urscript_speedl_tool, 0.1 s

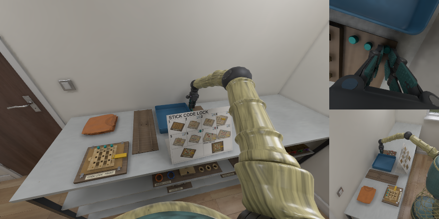R 273 634 910, 0 100 -1, -19 1 98, 15. Base. Camera 1501, 0 60 80, 100 0 0

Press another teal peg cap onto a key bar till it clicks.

speedl(in_tool([0.000, 0.000, 0.000, 0.00, 0.00, 0.00]), a=5)
rq_move(254)
set_base([0.000, 0.000, 0.00])
